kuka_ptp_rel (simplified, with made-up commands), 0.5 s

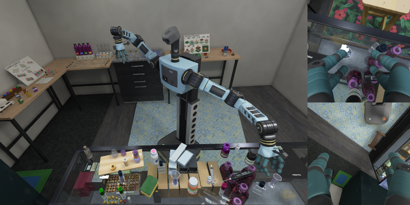R joints 169 56 -131 97 -48 115 125, 352 -316 1337, 0 0 -100, 0 100 0, 112, tips 19 -66 131, 19 66 131, -19 66 131, -19 -66 131. L joints 125 126 -101 72 -121 72 -77, 164 833 1018, 21 45 -87, 92 -40 1, 46, tips 19 31 131, 19 -31 131, -19 -31 131, -19 31 131. Torso joints 760. Base. Camera 824 882 1786, -42 -69 -59, -82 57 -8

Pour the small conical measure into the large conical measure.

L: PTP_REL {A1 -0.20, A2 -0.88, A3 0.45, A4 -4.72, A5 1.01, A6 -1.74, A7 -3.24}
L: GRIP(46.0)
